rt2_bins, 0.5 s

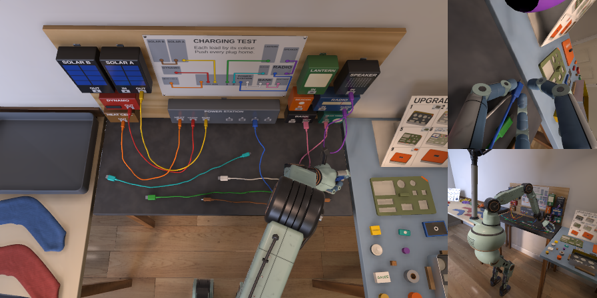R 518 -368 789, 22 -78 -59, -76 -51 39, 22, tips 0 -19 146, 16 9 146, -17 10 146. Base. Camera 178 31 1877, 35 2 -94, 9 -100 1

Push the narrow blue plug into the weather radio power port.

0 126 138 130 128 128 128 212 128 127 129 128 128 128 128 128 128 128 128 128
